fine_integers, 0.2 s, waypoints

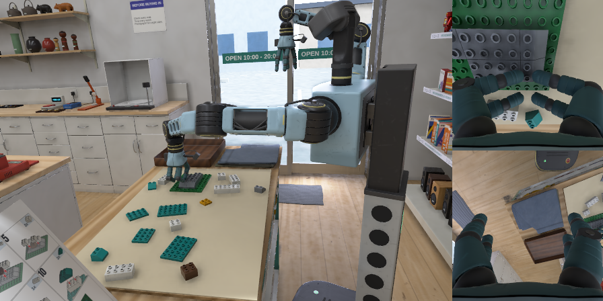R 360 -310 426, 0 0 -100, 0 100 0, 112, tips 19 -66 131, 19 66 131, -19 66 131, -19 -66 131. L 594 212 32, 0 0 -100, -36 93 0, 9, tips 19 13 108, 19 -12 108, -19 -13 109, -19 13 109. Base. Camera -171 1039 518, 52 -80 -31, -85 -53 -6
35966,-31016,42625,7,-31397,-22,11170,1859,-6585,13116,1857,6569,13121,-1857,6570,13121,-1857,-6569,13122,59370,21208,3157,5670,-30896,6,895,1860,1281,10817,1857,-1235,10784,-1857,-1284,10884,-1857,1299,10876,0,0,0

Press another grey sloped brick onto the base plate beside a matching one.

35947,-31025,42612,7,-31393,-26,11170,1859,-6583,13116,1857,6567,13123,-1857,6567,13122,-1857,-6567,13122,59405,21227,3692,5673,-30893,0,1240,1859,1375,10864,1857,-1490,10922,-1857,-1352,10877,-1857,1324,10871,7,-2,0
